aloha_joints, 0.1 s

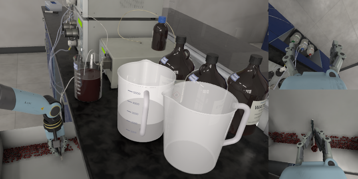R joints -4 24 58 32 -48 -64, 306 -466 687, 16 -1 -99, -72 68 -13, 7. L joints 48 0 47 0 -95 0, 615 241 984, 0 0 -100, 0 100 0, 104. Torso joints 617. Camera -345 -1029 1425, 82 33 -46, 42 -91 8
[0.842, 0.000, 0.827, 0.001, -1.667, 0.000, 1.00, -0.066, 0.426, 1.013, 0.551, -0.841, -1.109, 0.07, 0.617]

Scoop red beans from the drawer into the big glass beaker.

[0.842, 0.001, 0.827, 0.000, -1.666, 0.000, 1.00, -0.076, 0.438, 1.017, 0.601, -0.840, -1.133, 0.00, 0.617]
